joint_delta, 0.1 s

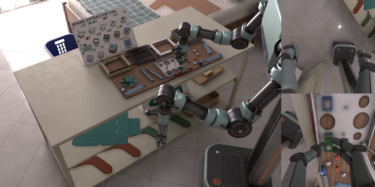R joints 13 15 84 14 -97 47, 487 -338 83, 0 -1 -100, 66 -75 1, 11, tips 0 -14 145, 12 15 147, -12 15 147. L joints 21 14 94 15 -115 91, 512 318 193, 0 0 -100, 0 -100 0, 126, tips 0 75 145, 12 -74 147, -12 -74 147. Torso joints 853. Base. Camera 442 1077 1214, 15 -68 -71, -98 -20 -2

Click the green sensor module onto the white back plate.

R497493465492542499489t500525486i500480491m500480491 L500500499501501500500 B500500500
